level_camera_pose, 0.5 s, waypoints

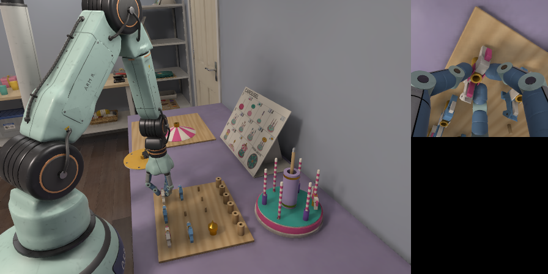R -181 563 772, 0 100 -1, 98 0 22, 18, tips 0 -18 147, 13 8 148, -14 9 146. Base. Camera 616, -2 42 91, 100 5 0
R455641443500600499598500522018t500500500i500500500m500500500 B500500500

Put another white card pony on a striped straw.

R455636443500600499598500521002t500505499i499499499m503498500
